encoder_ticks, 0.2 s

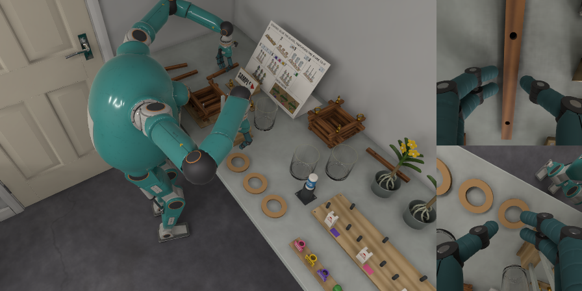R joints 95 102 -68 134 112 -90 -80, 305 -313 206, -1 -1 -100, -70 71 0, 25, tips 0 -22 146, 12 21 147, -12 20 146. L joints 79 76 -79 96 -88 74 -32, 477 350 26, 0 1 -100, 35 -94 -1, 25, tips 0 22 145, 12 -21 146, -12 -21 146. Torso joints 474. Base. Camera -2 -1051 1178, 19 60 -78, 96 -29 1
3132,3212,1276,3573,3321,1028,1135,25,0,-22,146,12,21,147,-12,20,146,2950,2912,1149,3136,1045,2891,1680,25,0,22,145,12,-21,146,-12,-21,146,474,0,0,2048

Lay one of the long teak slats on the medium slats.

3133,3212,1276,3573,3321,1028,1135,25,0,-21,146,12,21,147,-12,21,146,2938,2906,1145,3136,1036,2878,1684,25,0,21,145,12,-21,146,-12,-20,146,474,0,0,2048
